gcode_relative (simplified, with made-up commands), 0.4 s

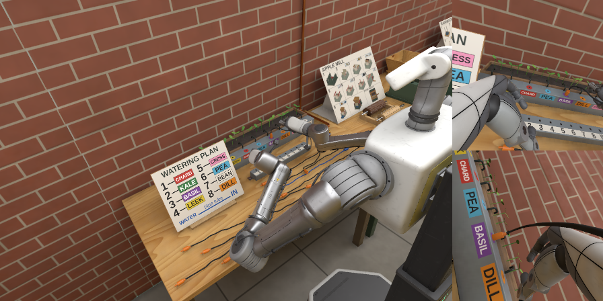R 759 -186 126, 78 -29 -55, 61 54 59, 11, tips 17 31 122, 18 71 123, 7 47 80, -11 44 71. L 589 92 160, 19 -71 -68, -95 -30 5, 22, tips 15 -24 122, 17 -77 124, 6 -47 80, -11 -43 71. Base. Camera -228 740 1003, 70 -38 -60, -55 -83 -12

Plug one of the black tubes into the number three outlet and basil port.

T1 G91 G1 X-0.8 Y-3.8 Z2.0 A-13.3 B-6.6 C3.9 S11.7
